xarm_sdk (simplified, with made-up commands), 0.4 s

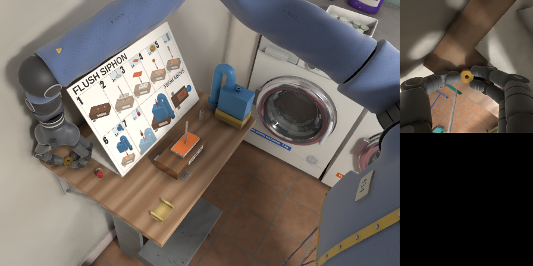R 895 -52 2, 0 -1 -100, -92 -39 1, 17, tips 0 -22 158, 15 17 160, -15 17 160. Camera 407 398 828, 14 -64 -75, -95 -31 8
arm.set_servo_cartesian([895.2, -51.6, 2.0, 179.6, -0.4, -66.8])
arm.set_gripper_position(94)
arm.move_thumb(0.0, -22.2, 158.2)
arm.move_index(15.2, 17.3, 160.0)
arm.move_middle(-15.2, 16.8, 159.6)

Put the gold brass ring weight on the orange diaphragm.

arm.set_servo_cartesian([895.3, -50.6, 12.0, 179.7, -0.4, -66.8])
arm.set_gripper_position(9)
arm.move_thumb(0.0, -19.2, 157.2)
arm.move_index(15.2, 14.3, 159.0)
arm.move_middle(-15.2, 14.8, 158.7)
